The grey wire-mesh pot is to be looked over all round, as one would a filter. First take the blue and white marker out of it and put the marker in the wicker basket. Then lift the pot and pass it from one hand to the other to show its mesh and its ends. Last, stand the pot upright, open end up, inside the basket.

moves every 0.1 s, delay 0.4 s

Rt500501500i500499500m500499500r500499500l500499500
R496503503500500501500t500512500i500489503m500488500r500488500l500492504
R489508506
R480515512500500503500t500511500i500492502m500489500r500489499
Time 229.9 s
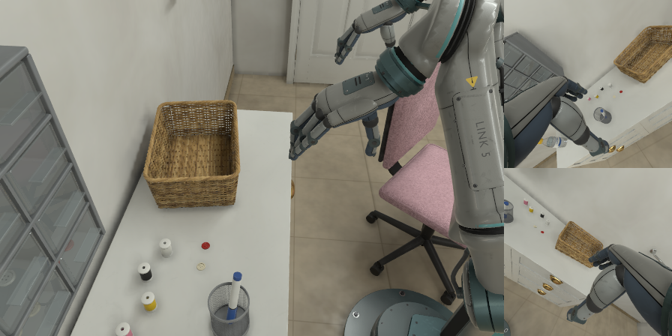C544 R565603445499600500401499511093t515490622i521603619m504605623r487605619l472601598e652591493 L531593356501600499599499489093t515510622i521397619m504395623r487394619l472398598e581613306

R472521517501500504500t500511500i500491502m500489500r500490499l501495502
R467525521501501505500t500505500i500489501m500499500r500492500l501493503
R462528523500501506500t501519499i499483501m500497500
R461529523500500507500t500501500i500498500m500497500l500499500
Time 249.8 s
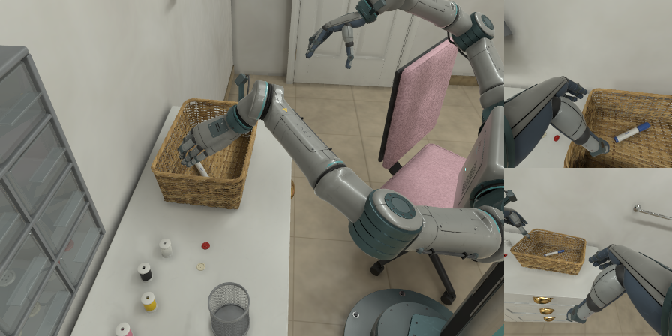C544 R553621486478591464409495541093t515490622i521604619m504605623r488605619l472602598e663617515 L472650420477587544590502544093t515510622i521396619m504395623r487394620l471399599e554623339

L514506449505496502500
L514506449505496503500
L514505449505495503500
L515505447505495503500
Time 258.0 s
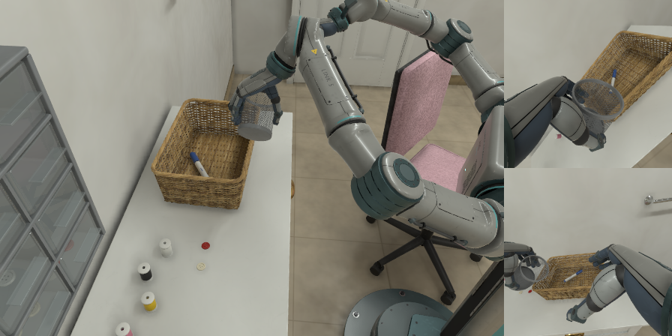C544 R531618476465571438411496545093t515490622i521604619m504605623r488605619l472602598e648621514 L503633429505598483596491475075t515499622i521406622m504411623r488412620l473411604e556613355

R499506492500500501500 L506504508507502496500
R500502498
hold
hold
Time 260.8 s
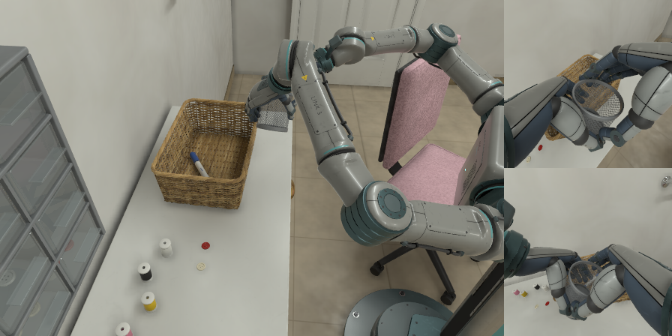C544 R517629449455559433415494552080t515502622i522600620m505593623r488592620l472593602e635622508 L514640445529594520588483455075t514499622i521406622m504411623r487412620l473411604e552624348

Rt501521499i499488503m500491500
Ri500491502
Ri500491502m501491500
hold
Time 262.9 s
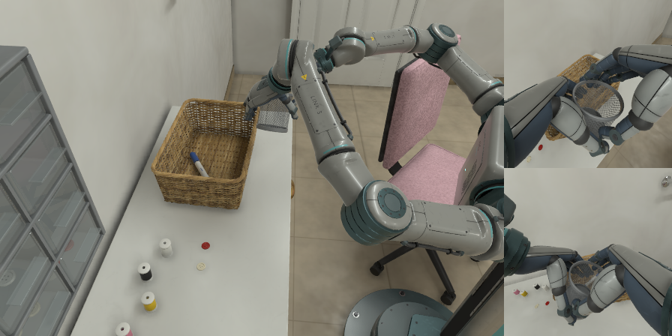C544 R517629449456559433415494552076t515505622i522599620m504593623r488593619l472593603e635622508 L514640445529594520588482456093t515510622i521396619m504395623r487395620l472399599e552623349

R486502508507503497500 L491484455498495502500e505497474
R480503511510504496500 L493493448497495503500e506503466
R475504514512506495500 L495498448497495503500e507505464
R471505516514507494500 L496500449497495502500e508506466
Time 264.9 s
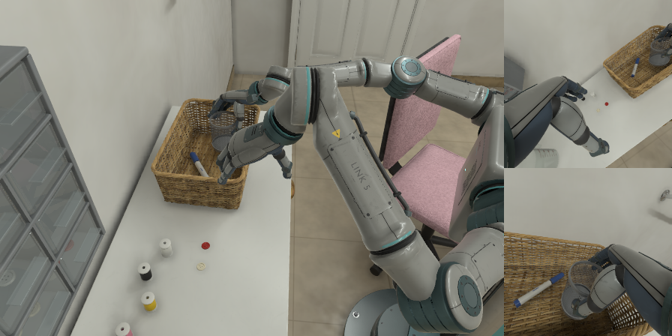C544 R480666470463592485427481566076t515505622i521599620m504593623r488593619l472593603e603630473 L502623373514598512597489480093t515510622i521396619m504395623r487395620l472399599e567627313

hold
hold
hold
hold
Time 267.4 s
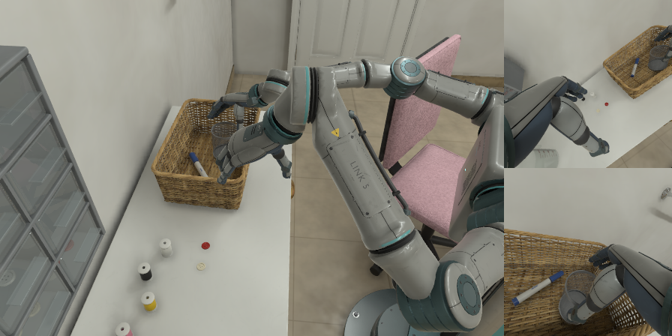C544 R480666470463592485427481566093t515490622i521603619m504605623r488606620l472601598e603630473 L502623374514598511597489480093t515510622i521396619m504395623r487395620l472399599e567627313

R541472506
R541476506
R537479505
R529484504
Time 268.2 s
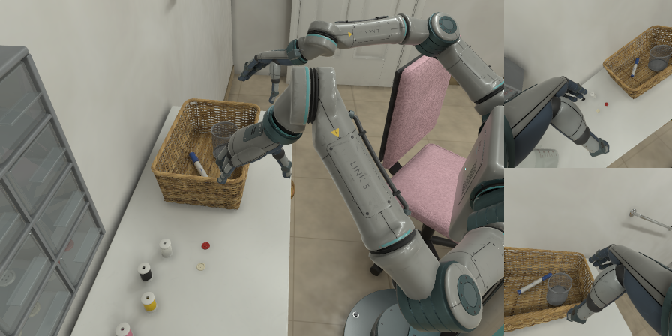C544 R506635473462591485427480566093t515490622i522603619m504605623r488606620l472601598e624608491 L502623374514598511597489480093t515510622i521396619m504395623r487395620l472399599e567627313

hold
hold
hold
hold
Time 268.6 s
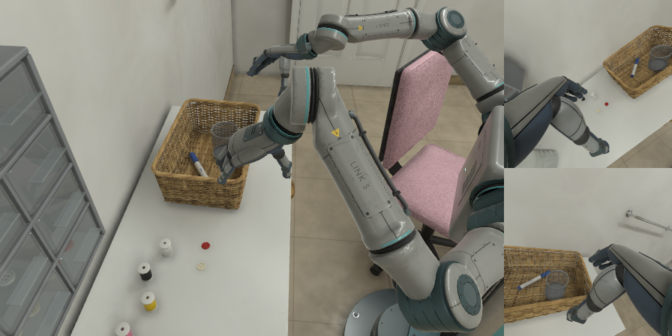C544 R510633474463592485427481566093t515490622i522603619m504605623r488606620l472601598e629605494 L502623374514598511597489480093t515510622i521396619m504395623r487395620l472399599e567627313

hold
hold
hold
hold
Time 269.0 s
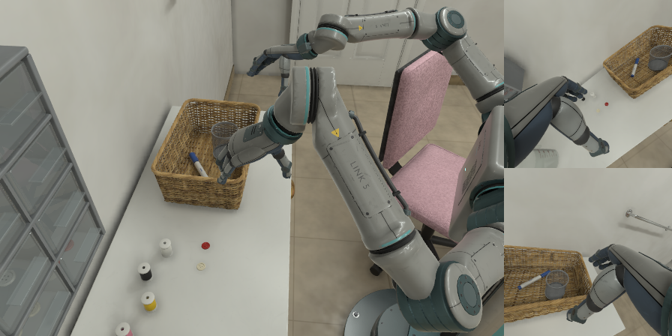C544 R510633474463592485427481566093t515490622i522603619m504605623r488606620l472601598e629605494 L502623374514598511597489480093t515510622i521396619m504395623r487395620l472399599e567627313

hold
hold
hold
hold
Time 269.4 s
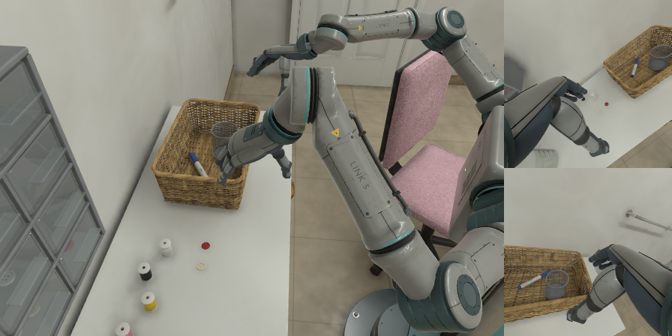C544 R510633474463592485427481566093t515490622i522603619m504605623r488606620l472601598e629605494 L502623374514598511597489480093t515510622i521396619m504395623r487395620l472399599e567627313

done
